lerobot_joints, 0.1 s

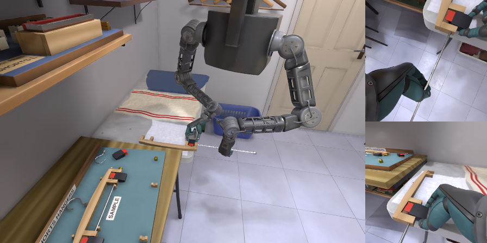R joints -18 21 -58 111 -50 -91 143, 262 -94 756, 46 18 -87, 34 -94 -1, 19, tips 15 24 125, 15 71 125, 7 44 66, -10 42 59. L joints 9 33 -58 109 36 -92 48, 215 107 747, -75 11 -65, -64 14 76, 0, tips 15 -43 124, 21 -54 125, 5 -52 125, -12 -49 122. Torso joints 416. Base. Camera 1095 288 1500, -73 -39 -56, -50 87 4
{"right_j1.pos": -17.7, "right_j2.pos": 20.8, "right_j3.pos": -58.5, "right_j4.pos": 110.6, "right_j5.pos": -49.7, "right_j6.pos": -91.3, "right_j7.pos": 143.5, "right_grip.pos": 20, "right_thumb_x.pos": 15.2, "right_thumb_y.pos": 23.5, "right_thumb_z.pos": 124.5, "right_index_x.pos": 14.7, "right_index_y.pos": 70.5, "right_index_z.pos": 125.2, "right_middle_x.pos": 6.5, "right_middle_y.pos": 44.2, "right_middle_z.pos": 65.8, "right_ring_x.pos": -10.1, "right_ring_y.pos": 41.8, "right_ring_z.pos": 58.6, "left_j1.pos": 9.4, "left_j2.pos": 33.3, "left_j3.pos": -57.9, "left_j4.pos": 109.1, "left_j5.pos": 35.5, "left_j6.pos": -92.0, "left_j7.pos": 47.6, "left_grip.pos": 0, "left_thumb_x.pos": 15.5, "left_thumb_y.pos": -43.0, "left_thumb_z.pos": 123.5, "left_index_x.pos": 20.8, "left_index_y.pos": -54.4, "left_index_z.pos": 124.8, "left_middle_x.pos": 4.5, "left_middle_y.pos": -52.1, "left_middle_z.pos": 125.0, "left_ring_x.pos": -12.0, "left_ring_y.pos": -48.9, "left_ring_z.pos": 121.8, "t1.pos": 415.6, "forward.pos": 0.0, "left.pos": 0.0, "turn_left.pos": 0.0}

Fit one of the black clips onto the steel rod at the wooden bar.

{"right_j1.pos": -17.7, "right_j2.pos": 20.8, "right_j3.pos": -58.5, "right_j4.pos": 110.7, "right_j5.pos": -49.7, "right_j6.pos": -91.3, "right_j7.pos": 143.5, "right_grip.pos": 4, "right_thumb_x.pos": 16.0, "right_thumb_y.pos": 29.8, "right_thumb_z.pos": 123.2, "right_index_x.pos": 15.5, "right_index_y.pos": 64.8, "right_index_z.pos": 124.2, "right_middle_x.pos": 6.5, "right_middle_y.pos": 44.2, "right_middle_z.pos": 65.3, "right_ring_x.pos": -10.2, "right_ring_y.pos": 41.9, "right_ring_z.pos": 58.2, "left_j1.pos": 10.2, "left_j2.pos": 31.4, "left_j3.pos": -58.3, "left_j4.pos": 107.9, "left_j5.pos": 35.1, "left_j6.pos": -92.7, "left_j7.pos": 48.0, "left_grip.pos": 0, "left_thumb_x.pos": 16.2, "left_thumb_y.pos": -46.8, "left_thumb_z.pos": 122.1, "left_index_x.pos": 20.6, "left_index_y.pos": -52.4, "left_index_z.pos": 124.6, "left_middle_x.pos": 4.6, "left_middle_y.pos": -51.2, "left_middle_z.pos": 124.6, "left_ring_x.pos": -12.8, "left_ring_y.pos": -48.6, "left_ring_z.pos": 121.3, "t1.pos": 415.6, "forward.pos": -0.1, "left.pos": 0.0, "turn_left.pos": 0.0}
